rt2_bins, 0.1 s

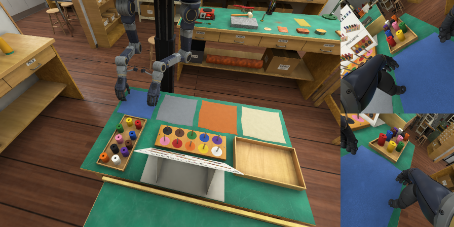R 455 -141 49, 0 12 -99, 100 1 0, 62, tips 15 8 125, 21 85 126, 4 86 125, -12 86 122, -28 88 109. L 456 43 49, 0 -12 -99, -100 -2 0, 62, tips 15 -8 125, 21 -85 126, 4 -86 125, -12 -86 122, -28 -88 109. Base. Camera 1177 351 836, -62 -15 -77, -23 97 0

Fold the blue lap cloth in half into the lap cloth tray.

0 128 128 127 128 128 128 90 128 128 128 128 128 128 128 128 128 128 128 128 128 128 128 128 128 127 128 128 128 90 128 128 128 128 128 128 128 128 128 128 128 128 128 128 128 128 128 128
